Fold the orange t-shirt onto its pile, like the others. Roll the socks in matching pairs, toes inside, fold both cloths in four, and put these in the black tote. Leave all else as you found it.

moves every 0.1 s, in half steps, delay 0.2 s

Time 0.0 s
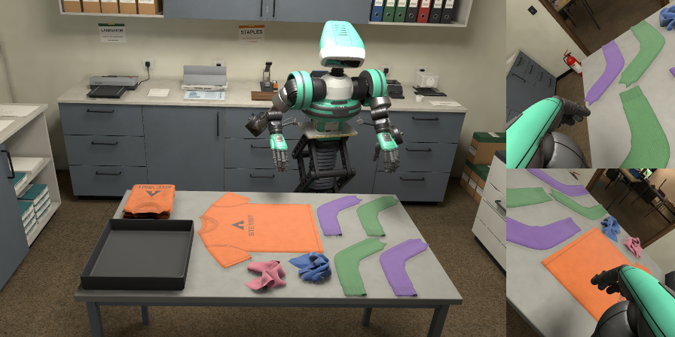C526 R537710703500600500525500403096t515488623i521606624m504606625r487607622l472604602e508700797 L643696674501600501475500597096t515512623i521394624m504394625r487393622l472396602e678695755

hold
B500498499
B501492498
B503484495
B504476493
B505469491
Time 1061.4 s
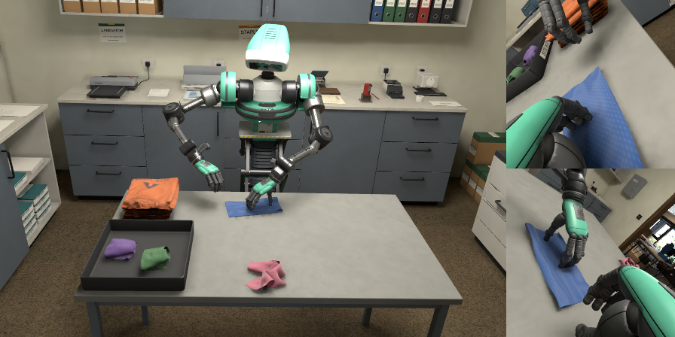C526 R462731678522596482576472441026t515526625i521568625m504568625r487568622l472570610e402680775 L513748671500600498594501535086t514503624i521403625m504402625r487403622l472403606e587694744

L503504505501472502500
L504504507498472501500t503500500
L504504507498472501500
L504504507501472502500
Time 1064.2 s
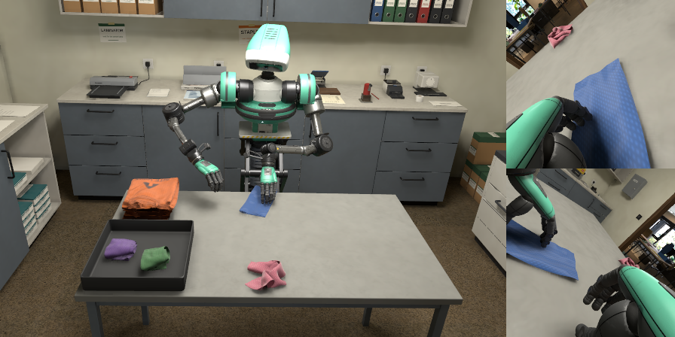C526 R462731678522596482576472441026t515526625i521568625m504568625r487568622l472570610e402680775 L518748690500600498499502600085t516503624i521403625m504403626r487403622l472403606e591711760

Lt500502500m500500499
hold
Lt500501500
hold
Lt499501500m500500501
hold
L501506502t499499501i500501500m500501501r500501500
L502498503497502499500m500501500
L501488506497504499500t499497500i500502500m500503500r500502500l500502501
L501478506497508499500t499491501i499504501m500502500r500505500l500504502e514490496
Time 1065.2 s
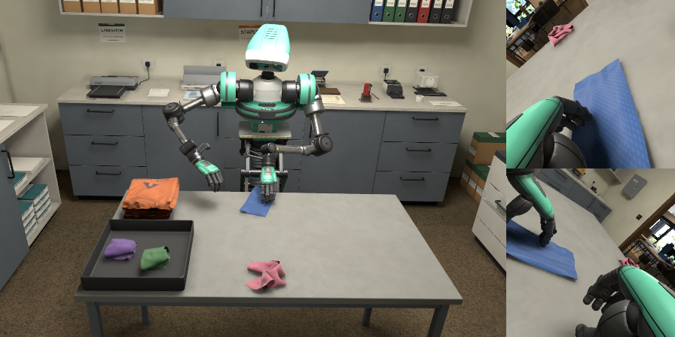C526 R462731678522596482576472441026t515526625i521568625m504568625r487568622l472570610e402680775 L518748690500600498498502600085t516503625i521404626m504403626r488403622l473403606e591711760

L502470508497510499500t500480501i499509501m500504500l500504502e517488494
L505472511497510499500t501470499i499515501m500508500r500504500l500504501
L502480515500510500500t500503499i500501499m500505500l500503501
L503486517498512501500t500510499m500501500r500502500
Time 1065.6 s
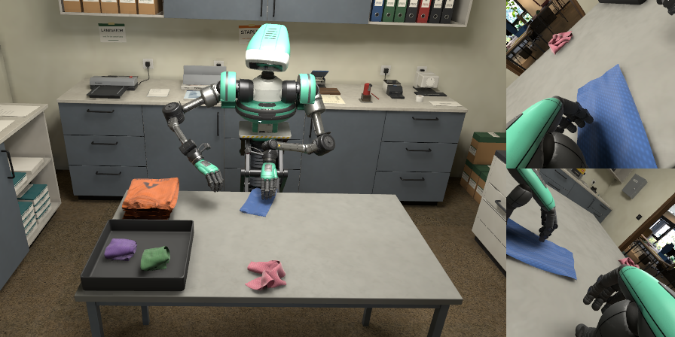C526 R462731678522596482576472441026t515526625i521568625m504568625r487568622l472570610e402680775 L519743692500600496504504600065t515489626i521411626m504407625r488408622l472407608e593709759

L504488521497514499500t499512499i501498499m500503500r500505500l500504501
L502490527497514499500t500503499i500501500m500502500r500503500l500502501
L503490528498512501500i500502500m500503500l500504501
L504492533498512501500t500499500m500501500r500503500
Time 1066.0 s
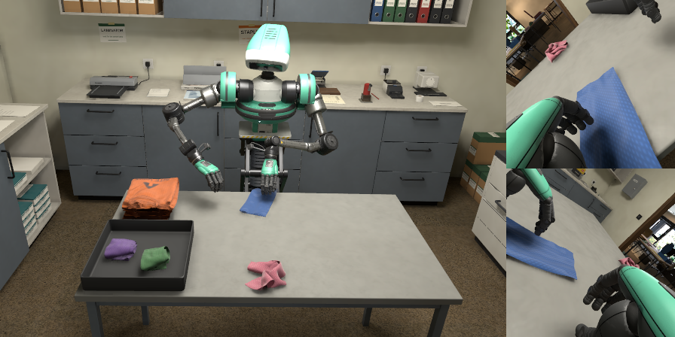C526 R462731678522596482576472441026t515526625i521568625m504568625r487568622l472570610e402680775 L519740696500600494513505599065t515492625i521412625m504412625r488412622l473411609e597709760

L504494537498512501500t500492500i500504500m500502500r500505500l500505500
L505496542497514499500t500498500i500502500m500503500r500502500l500501500
L505496542497512499500t500496500i500504500m500505500r500504500l500503500
L503498536498510501500t500497500i500502500m500501500
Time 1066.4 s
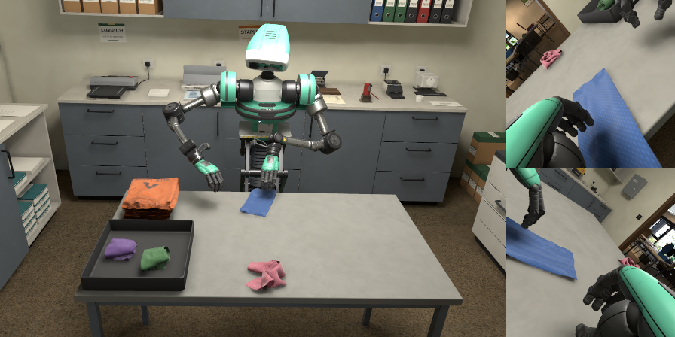C526 R462731678522596482576472441026t515526625i521568625m504568625r487568622l472570610e402680775 L520738704499600492524508597058t515488625i521416626m504415625r488416622l473416610e604709764

L503500524498506501500t501488499i500506500m500502500
L500500512500504500500t500499500i500502500m500502500
Lt500496500i500503500m500504500
Lt499506500i500499500m500501500
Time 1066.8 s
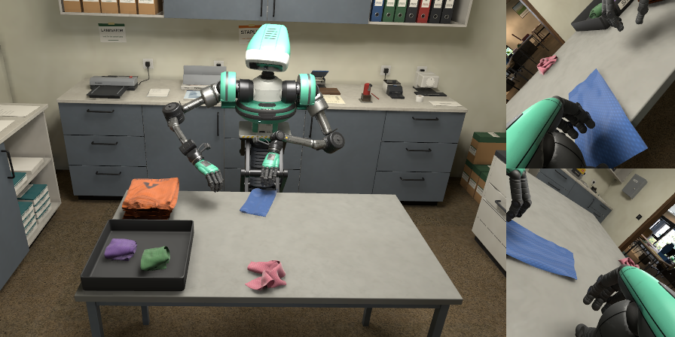C526 R462731678522596482576472441026t515526625i521568625m504568625r487568622l472570610e402680775 L521738709498600491528509595048t516482624i521420626m504418626r488419622l473418610e607709767

hold
R502500499 L503500501t500504500i500499500
R508500498 L507500500500498500500 B500499498
R517500497500498500500 L514500501 B500496496
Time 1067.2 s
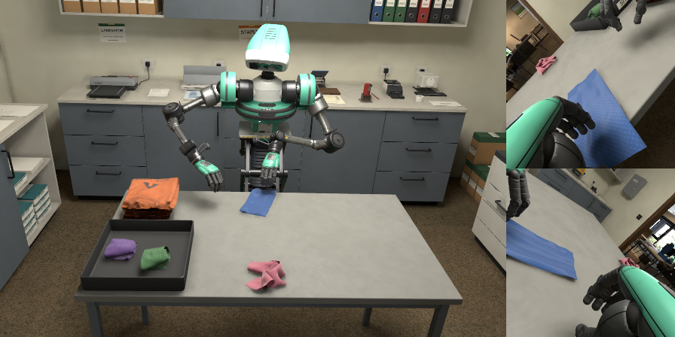C526 R462731678522596482576472441026t515526625i521568625m504568625r487568622l472570610e402680775 L521738709498600492529509595052t515486624i521420626m504419626r488419622l473418610e607709767

R525498494500496500500 L521500499500498500500e521490504 B499494493
R533498492500496500500 L528500499500496500500 B499492491
R541500491500496500500 L537498499500494500500 B499490489
R550500490499494498500 L544498499500494500500 B499487487
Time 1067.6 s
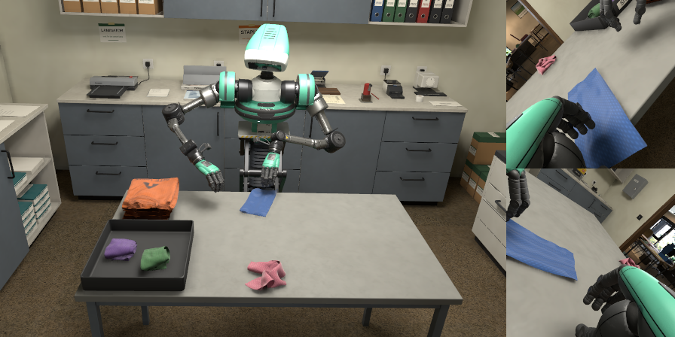C526 R463731677521596483576472442026t515526625i521568625m504568625r487568622l472570610e401681774 L521738709498600492529509595052t515487624i521420626m504419626r488419622l473418610e608708767

R554500488499494498500e520510471 L548500499500494500500 B498486485
R557500486500494500500 L549500500500494500500 B498486484
R562498486500494500500 L552500501500494500500 B498485483
R564498486500494500500 L557500500500494500500 B499484482
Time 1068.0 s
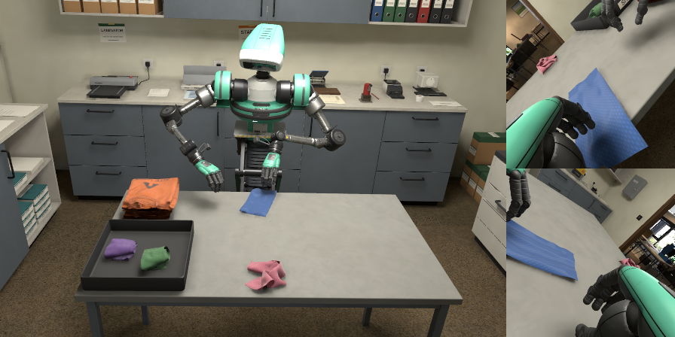C526 R463731678522596483576472442026t515526625i521568625m504568625r487568622l472570610e399684774 L521738709498600492528509595052t515487624i521420626m504419626r488419622l473418610e608706768

R562498486500494500500 L556500499500492500500 B499485483
R559498485500494500500 L551500499500492500500 B498486484
R558500488500494500500 L549500500502494499500 B498486484
R553498491498494501500 L547498500500496500500 B499487485
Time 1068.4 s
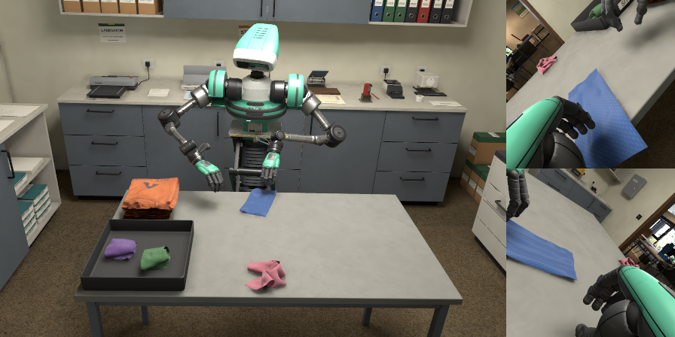C526 R463731677522596483576472441026t515526625i521568625m504568625r487568622l472570610e396687773 L521738709498600491528509595052t515487624i521420626m504419626r488419622l473418610e609700769

R546498491 L539500499500496500500e529472513 B499489487
R536500490500496500500 L534500498500496500500e524474509 B499490490
R530500491 L525500499500496500500e519482507 B499492492
R521498496499498498500 L517500501 B500495495
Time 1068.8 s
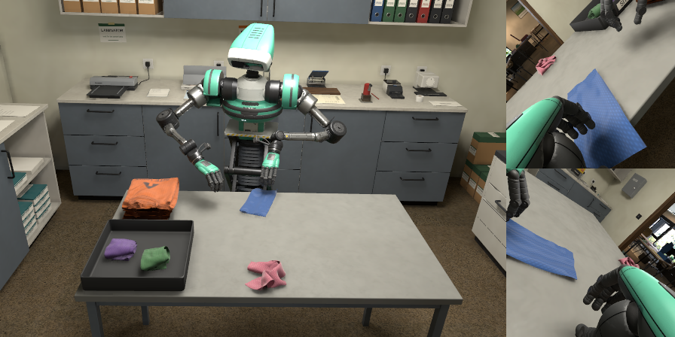C526 R462731678521596482576472441026t515526625i521568625m504568625r487568622l472570610e395689773 L521738709498600491529509595052t515487624i521420626m504419626r488419622l473418610e609696769

hold
R504500500 L504500500
hold
hold
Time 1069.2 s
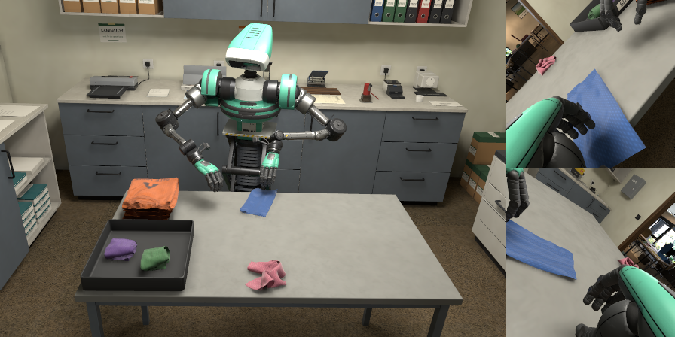C526 R462731678522596482576472441026t515526625i521568625m504568625r487568622l472570610e394690773 L521738709498600491529509595052t515487624i521420626m504419626r488419622l473418610e609693769

hold
hold
L501506506492500502500
L505512511484500505500t500501500r500499500l500499500
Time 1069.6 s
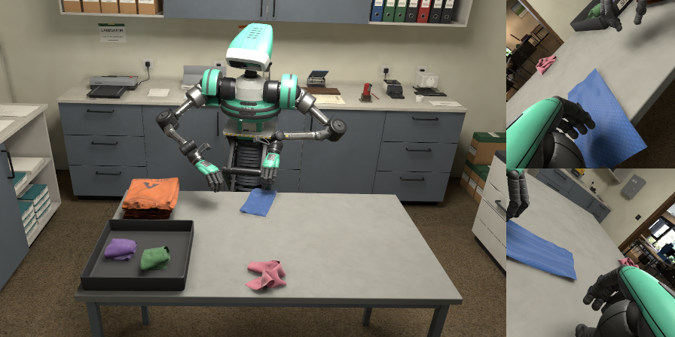C526 R462731677522596482576472441026t515526625i521568625m504568625r487568622l472570610e394690773 L521738709498600491529509595052t515487624i521420626m504419626r488419622l473418610e609693769

L507516519478500506500
L506518522472500508500i500499500m500499500l500499500
L505522520469498510500
L503522517469500510500t500501500i500499500l500499500
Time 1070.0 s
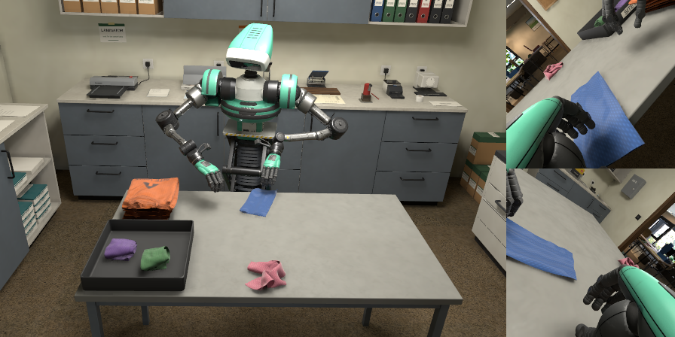C526 R462731677522596482576472441026t515526625i521568625m504568625r487568622l472570610e394690773 L522741712493597476528525593053t515487624i521419626m504419626r488418622l473417610e612692776

L503522512470500509500r500499500
L504524510470500509500t500501500i500499500m500499500l500499500
L502522508469500510500t500501500
L504522507467500508500t500501500i500499500r500499500
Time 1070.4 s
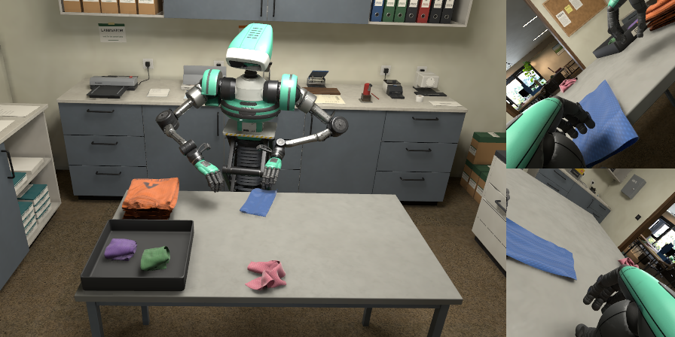C526 R462731677522596482576472441026t515526625i521568625m504568625r487568622l472570610e394690773 L522745714487590458526544586055t515488624i521419626m504418626r488418622l472416610e614693782

L503518505467498508500e489520521
L502516503469498510500
L500512500469500510500
L499512498467500508500t500499500i500501500m500501500r500501500
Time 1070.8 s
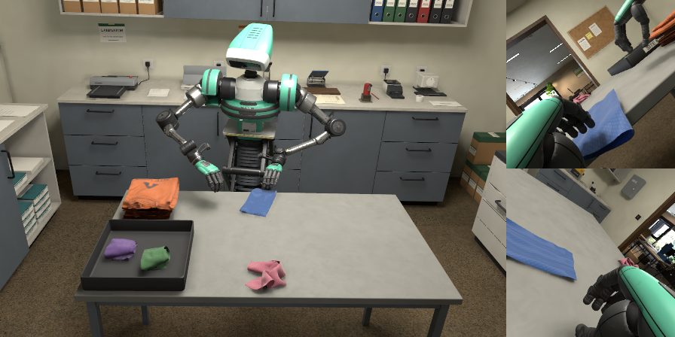C526 R462731677522596482576472441026t515526625i521568625m504568625r487568622l472570610e394690773 L523749715482576438522565573056t515489624i521418626m504418626r488417622l472415610e612697789

L500508496467500508500
L499508494470500509500t500498500i500502500m500502500r500502500l500501500
L496506490470500509500t500496500l500502500
L496504486470500509500t500498500i500502500m500502500r500502500l500500499
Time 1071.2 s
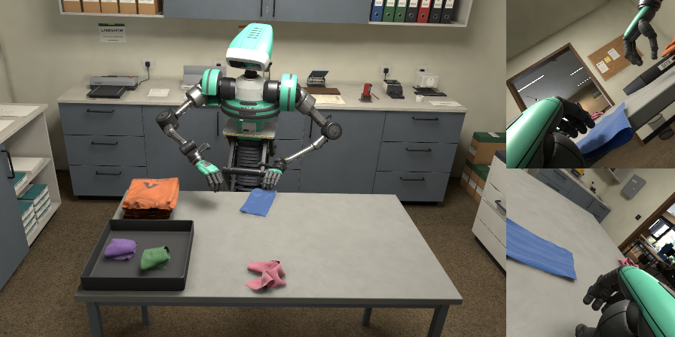C526 R462731677522596482576472441026t515526625i521568625m504568625r487568622l472570610e394690773 L522751714477558422517581556055t515488624i521418626m504418626r488418622l472415610e608702791

L495500484472500508500t500498500r500504500l500505500
L495496484478500506500t501490499i500506499m500503499r500507500l500507500
L497494488t500498500i500502500m500503500r500502500l500502500
L499492494502500499500t500496500i500505500m500505500r500505500l500504500
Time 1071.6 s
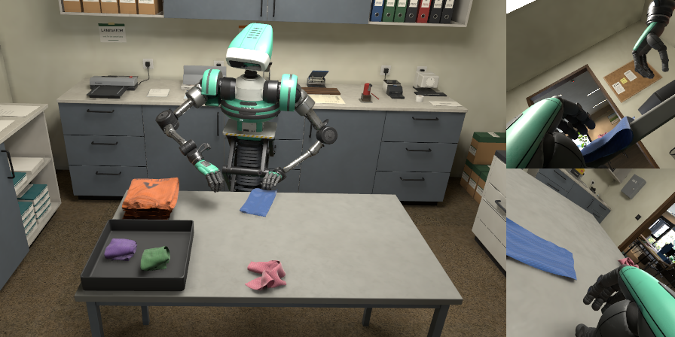C526 R462731677522596482576472441026t515526625i521568625m504568625r487568622l472570610e394690773 L521751711473539412511592538050t515485624i521421626m504420626r488421622l472419609e603708790

L499492498510500496500t499497500i500504500m500505500r500506500l500504500
L500492500514500496500t500494500i500507500m500507500l500507500
L500492500516500495500t500496500r500506499l500504500
L500494500514500496500t500495500i500506500m500507500r500506500l500505500
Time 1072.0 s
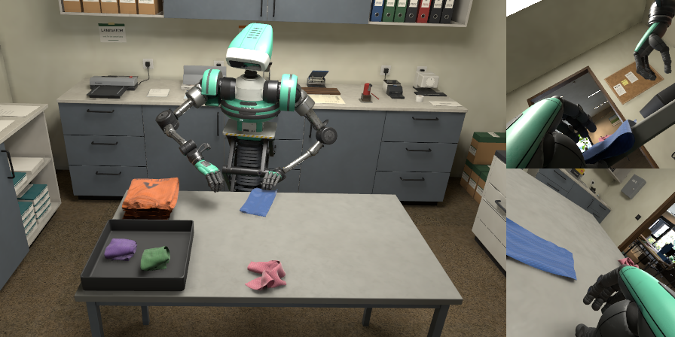C526 R462731677522596482576472441026t515526625i521568625m504568625r487568622l472570610e394690773 L521750709474541413512591539038t515479624i521427625m504426625r488428622l472425609e602708790

L500496500511500495500i500505500r500506500l500505500
L500496500510500496500t500494500i500505500m500505500r500505500l500505500
L500496500508500498500t500496500i500505500m500505500r500505500l500505500
Lt500496500i500505500m500505500r500503500l500505500
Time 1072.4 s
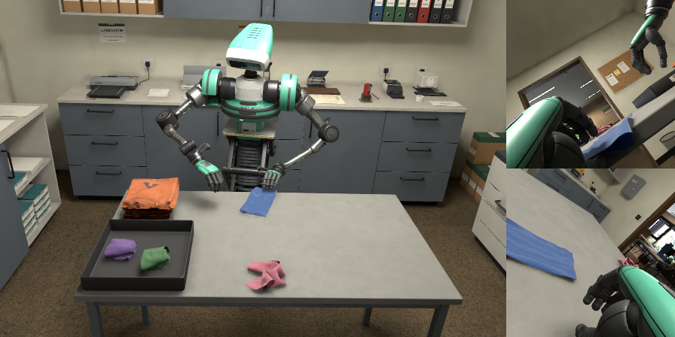C526 R462731677522596482576472441026t515526625i521568625m504568625r487568622l472570610e394690773 L521749709475550417515586548025t515474624i521434625m504434625r488435622l472431609e605706790

Lt500496500
Lt500496499i500502499r500504500l500505500
Lt501489497i500506498m500503499r500505500l500506500
Lt500499500i500501500m500501500r500501500l500501500
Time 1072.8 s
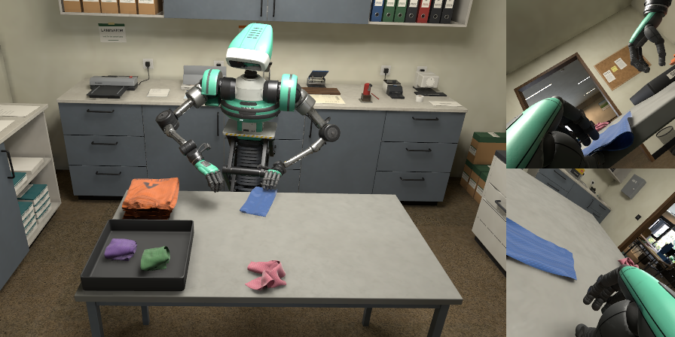C526 R462731677522596482576472441026t515526625i521568625m504568625r487568622l472570610e394690773 L521749709476553419516585550015t515469624i521439625m504439625r488439622l472437609e606705790

Lt500495499i500502500m500502499r500503500l500503500
Lt499504501i500498501m500501500r500498500l500498500
Lt500501500i500499500r500502500l501502500
Lt500494499i500503499m500502500r500502500l501502500
Lt500501500i500499500m500499500r500501500l500500499
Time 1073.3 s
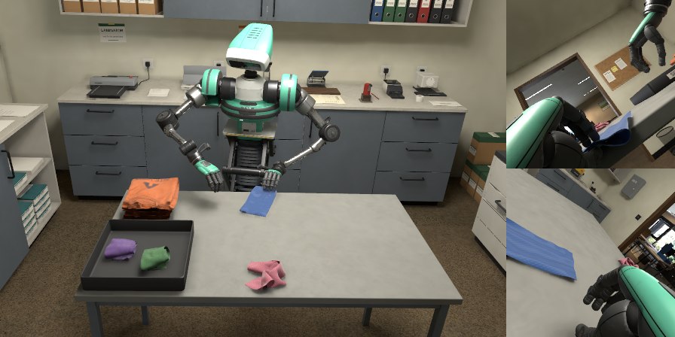C526 R462731677522596482576472441026t515526625i521568625m504568625r487568622l472570610e394690773 L521749709476553419516585550008t515464623i521441625m504441625r488442622l472440610e606705790

Lt500495499i500503500m500501500r500502500l500502500
Lt500504502i500499501m500499501r500497500l500497500
Lt500499500m500501500r500501500l500501500
Lt500502501i500500501m500501500r500499500l500499500
Lt500496499i500503499r500504500l500504500
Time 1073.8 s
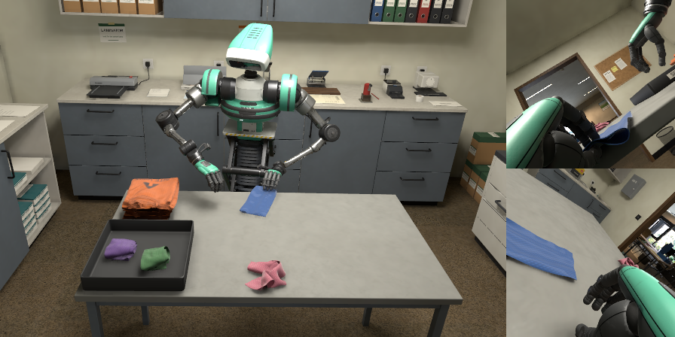C526 R462731677522596482576472441026t515526625i521568625m504568625r487568622l472570610e394690773 L521749709476553419516585550006t515463624i521442625m504442625r488443622l473441609e606705790

Lt501488497i500507498m500503499
Lt500498501i500504500m500504500r500502500l500502500
Lr500506499l500505500
Lt500504501i500499500m500504500l500505500
Lm500505500r500506500l500506500
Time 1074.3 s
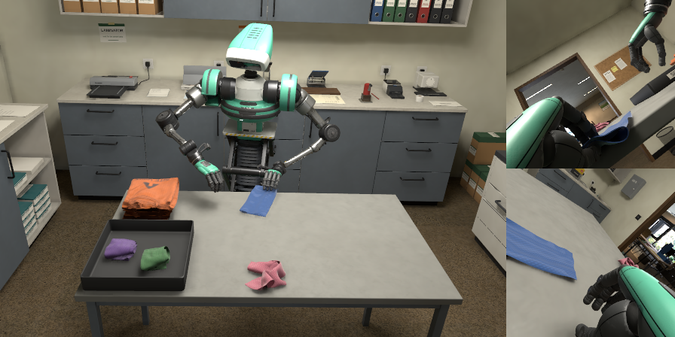C526 R462731677522596482576472441026t515526625i521568625m504568625r487568622l472570610e394690773 L521749709476553419516585550001t515460624i521444625m504444625r488446622l472445609e606705790

Lm500505500
Lm500505500
Lt500493498i500503499m500502499r500499500l500499500
Lt501481493i499509497m500504497
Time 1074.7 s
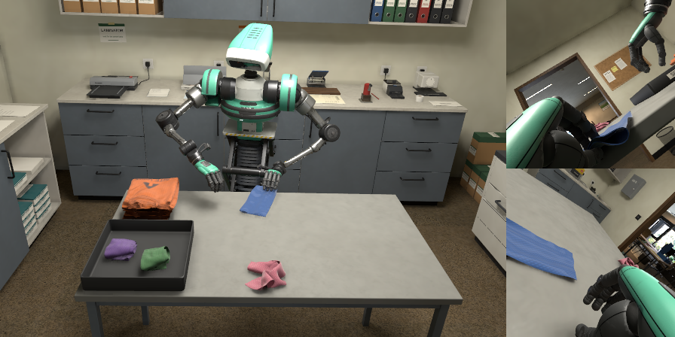C526 R462731677522596482576472441026t515526625i521568625m504568625r487568622l472570610e394690773 L521749709476553419516585550003t515464625i521443625m504449626r487453622l472451610e606705790

Lt503470487i499514494m501507495
Lt504469485i499515494m501509495
hold
hold
hold
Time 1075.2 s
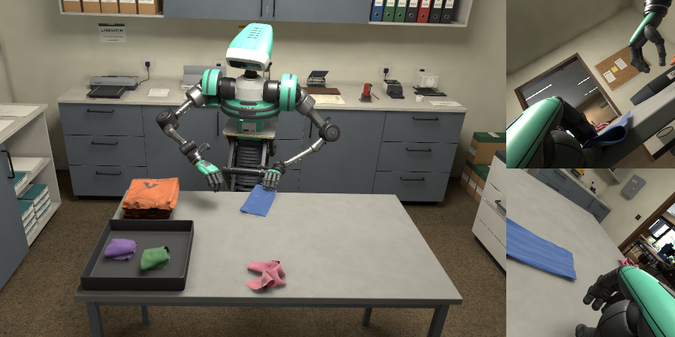C526 R462731677522596482576472441026t515526625i521568625m504568625r487568622l472570610e394690773 L521749709476553418516585550000t515460624i521446625m505447626r487452622l472450610e606705790

L500492500506500499500m500511495r500501500
L498484497511500498500
L498476492514500496500l501501500
L497470488518500496500
L496466486522500494500t504471486
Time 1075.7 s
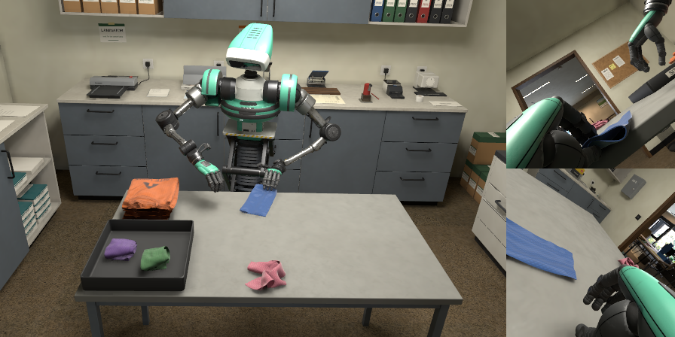C526 R462731677522596482576472441026t515526625i521568625m504568625r487568622l472570610e394690773 L521747709476557421517582555000t515460624i521446625m504448626r487452622l472450610e608703790

L494462483522500494500
L494460478524500493500
L492462475526500493500
L490466473526500493500
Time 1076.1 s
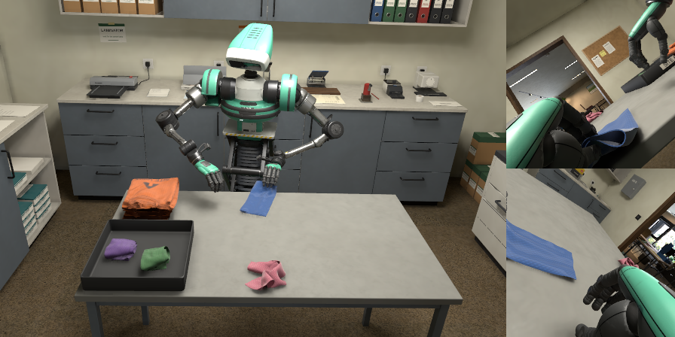C526 R462731677522596482576472441026t515526625i521568625m504568625r487568622l472570610e394690773 L520741706479568430520573565000t515459624i521445625m504448626r487453622l473451610e610700788

L491470470526500493500i499516493
L490474469526502493500
L488478470526502493500
L490482469525500492500
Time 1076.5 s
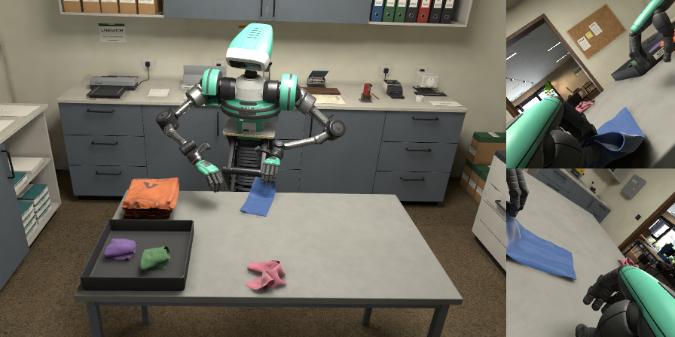C526 R462731677522596482576472441026t515526625i521568625m504568625r487568622l472570610e394690773 L518734701484581444523558578000t515459624i521445625m504448626r487453622l473451610e610697781

L489484467527500490500
L488484465528500492500
L489486462526500493500
L489490462526500493500
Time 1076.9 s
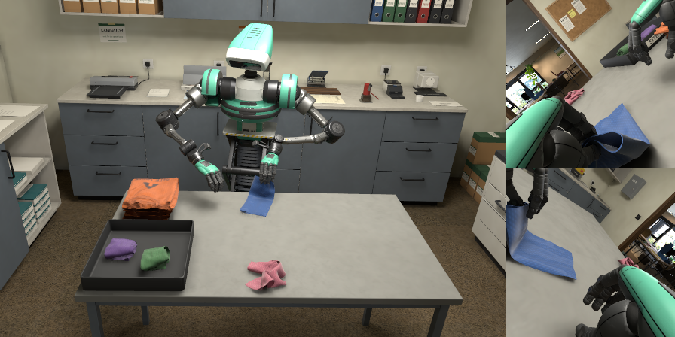C526 R462731677522596482576472441026t515526625i521568625m504568625r487568622l472570610e394690773 L516730693490592463527538588000t515459624i520445625m504448626r487453622l473451610e605697768

L489492462526500493500e467494445
L488496461526500493500
L487500459526500493500
L487504459525500492500
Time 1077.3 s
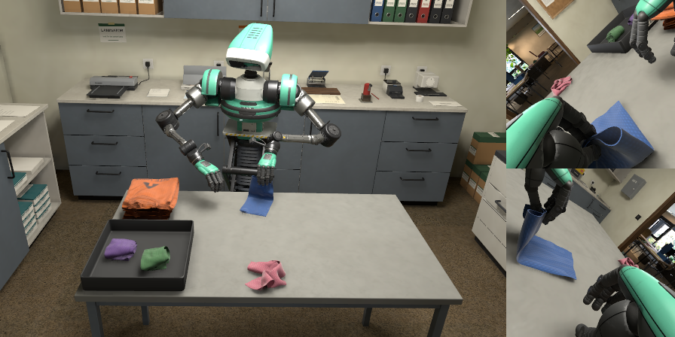C526 R462731677522596482576472441026t515526625i521568625m504568625r487568622l472570610e394690773 L514729686495598482528519594000t515459624i520445625m504448626r487453622l473451610e597696757

L487508456525500492500
L487510456525500492500
L488510458525500492500
L490512464522500494500
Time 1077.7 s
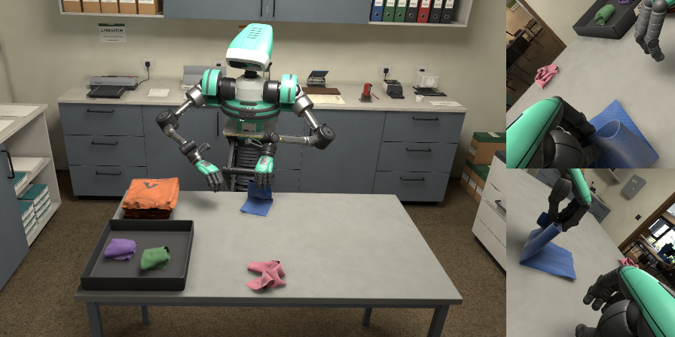C526 R462731677522596482576472441026t515526625i521568625m504568625r487568622l472570610e394690773 L511730679500600499529501596000t515459624i520445625m504448626r487453622l473451610e589696749

L490512469518500496500
L491514470517500494500
L491516470517500494500
L490520473516500495500
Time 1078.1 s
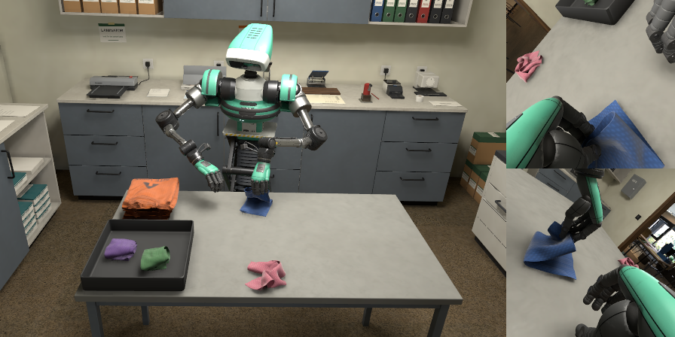C526 R462731677522596482576472441026t515526625i521568625m504568625r487568622l472570610e394690773 L509732671505598517529483594000t515459624i520445625m504448626r487453622l473451610e578693741

L493520476514500496500
L496516482512500497500
L498510489508500498500
L498504497
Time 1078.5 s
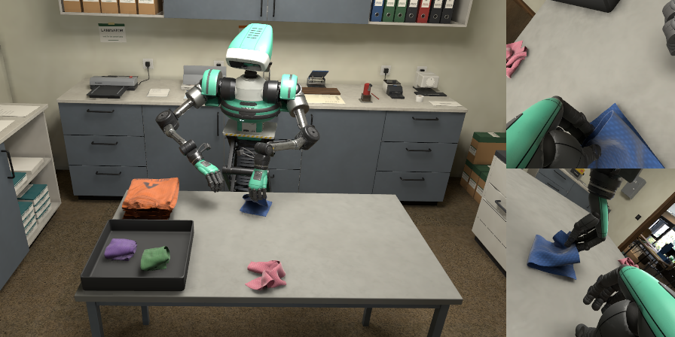C526 R462731677522596482576472441026t515526625i521568625m504568625r487568622l472570610e394690773 L507736666509595529528469591000t515459624i520445625m504448626r487453622l473451610e568691736

L500502500
L500500500
hold
hold
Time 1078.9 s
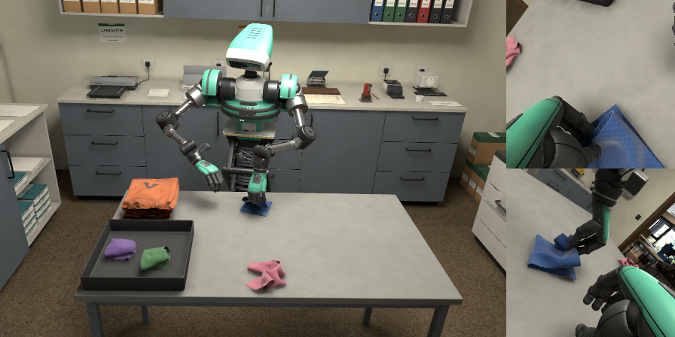C526 R462731677522596482576472441026t515526625i521568625m504568625r487568622l472570610e394690773 L507738664510594533528466590000t515459624i520445625m504448626r487453622l473451610e564690735

L500502496503500498500
L498506492510500496500
L495508489514500496500
L496510486516500495500
L496514486516500495500
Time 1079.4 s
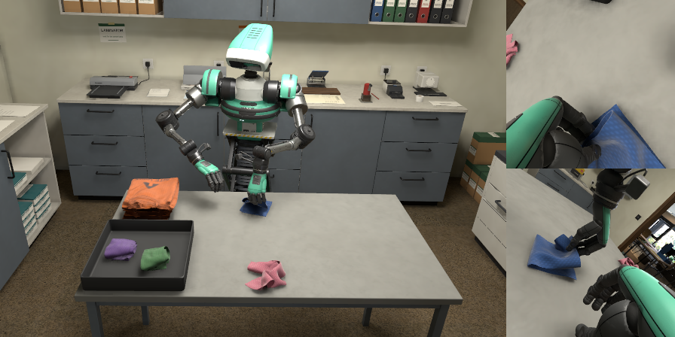C526 R462731677522596482576472441026t515526625i521568625m504568625r487568622l472570610e394690773 L507739663511592537527461588000t515459624i520445625m504448626r487453622l473451610e559687733

L495514489516500495500
L496514490512500497500
L498514492510500496500
L500512496507500496500
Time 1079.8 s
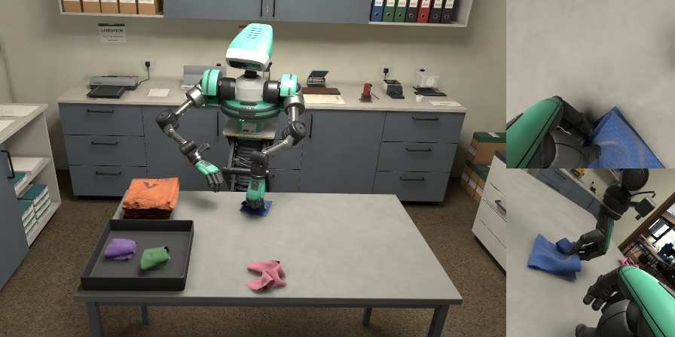C526 R462731677522596482576472441026t515526625i521568625m504568625r487568622l472570610e394690773 L506741661514587547526451583000t515459624i520445625m504448626r487453622l473451610e550683731

L499508498503500498500
hold
L500502500
hold
